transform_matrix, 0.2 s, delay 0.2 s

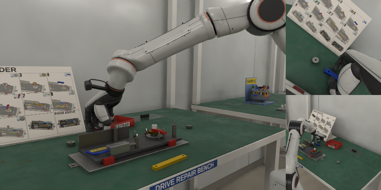R 523 611 7, -1 0 -100, 94 34 -1, 13, tips 24 42 155, 25 91 157, 9 61 105, -14 57 94, -30 55 85. Camera -282 726 259, 94 -33 -12, -33 -94 0
matrix: -0.339 0.941 -0.006 0.523 0.941 0.339 0.002 0.611 0.004 -0.005 -1.000 0.007; gripper: 0.013; thumb: 0.024 0.042 0.155; index: 0.025 0.091 0.157; middle: 0.009 0.061 0.105; ring: -0.014 0.057 0.094; little: -0.030 0.055 0.085

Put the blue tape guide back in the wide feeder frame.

matrix: -0.347 0.938 -0.003 0.523 0.938 0.347 0.009 0.613 0.009 0.000 -1.000 -0.005; middle: 0.009 0.062 0.105; little: -0.030 0.056 0.085
